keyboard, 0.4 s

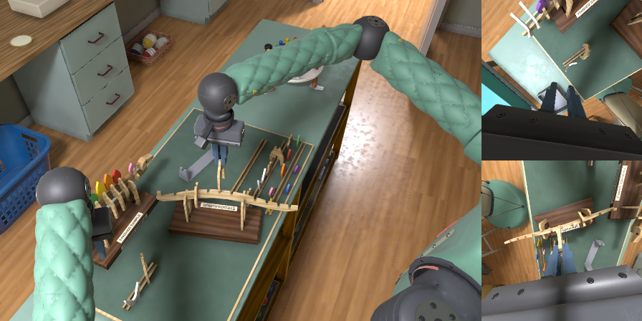R -50 791 735, 0 100 -1, -98 0 21, 6. L -306 793 465, 0 100 0, 97 0 26, 20. Camera 1069, 0 73 68, 100 0 0

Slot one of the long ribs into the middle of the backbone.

R> a4 f42 s10 q2 x6
